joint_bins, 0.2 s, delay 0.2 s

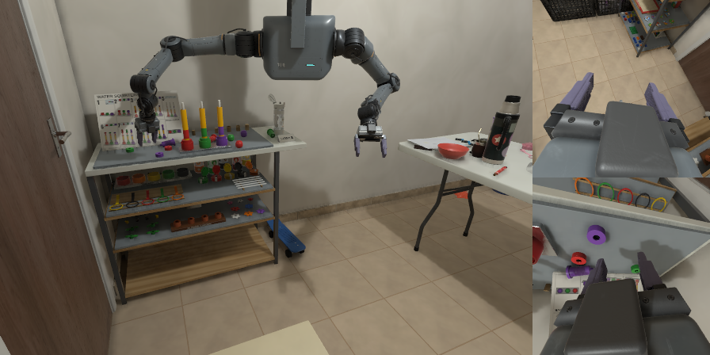R joints 83 85 -111 83 -77 -16 41, 273 -689 917, -26 -31 -92, 77 -64 0, 57. L joints -47 43 -2 135 10 -38 36, 357 320 923, 78 0 -62, 0 -100 0, 94. Torso joints 491. Base. Camera 1534 30 1326, -91 -11 -41, -12 99 0

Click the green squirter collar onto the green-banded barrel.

121 117 129 78 142 159 88 154 128 128 128 128 128 128 128 255 128 128 128 128
